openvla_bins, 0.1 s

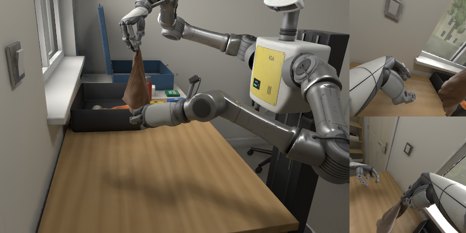R -143 -251 1037, 5 97 23, -71 20 -68, 0, tips 18 47 134, 28 55 136, 7 51 134, -11 47 60. L -85 3 895, -32 19 93, 94 -8 34, 44, tips 14 -21 135, 26 -81 136, 7 -81 136, -11 -44 71. Base. Camera 551, 5 -93 -36

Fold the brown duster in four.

129 128 128 129 117 125 1 128 128 128 128 128 128 128 128 128 128 128 128 128 128 128 128 128 128 107 128 128 128 128 128 128 128 128 128 128 128 128 128 128 128
